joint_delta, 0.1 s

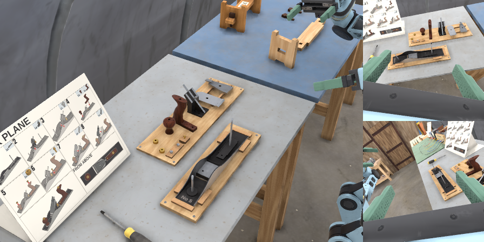R joints 77 47 -18 138 -87 55 22, 394 -94 345, 31 94 -15, 90 -34 -27, 110. L joints 66 82 45 142 -65 104 25, 269 343 397, 82 -21 -53, -41 -86 -30, 110. Torso joints 407. Base. Camera 268 1328 1025, 29 -72 -63, -93 -37 0

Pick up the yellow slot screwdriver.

R503498496500496501503500 L500496501499498504498500 B502506498
